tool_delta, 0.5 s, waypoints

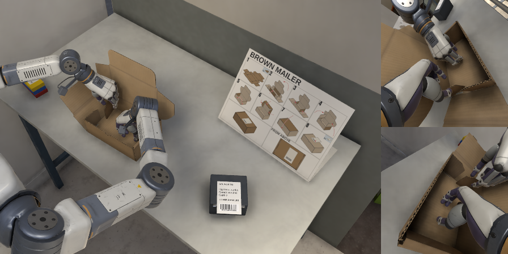R -221 1199 901, 9 99 -5, -81 10 58, 37, tips 15 21 125, 24 73 126, 6 73 126, -10 40 66, -21 39 59. L -302 1136 1001, 7 98 17, -92 0 38, 18, tips 15 -24 124, 15 -69 126, 7 -43 74, -10 -40 66, -21 -39 60. Base. Camera 1219, 0 79 62, 100 0 0

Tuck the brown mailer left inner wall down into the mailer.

R500499520504501501514t500500500i502523500m500506502r500500500l500500500 L505553429496506464499t500500500i500500500m500500500r500499499l501500499
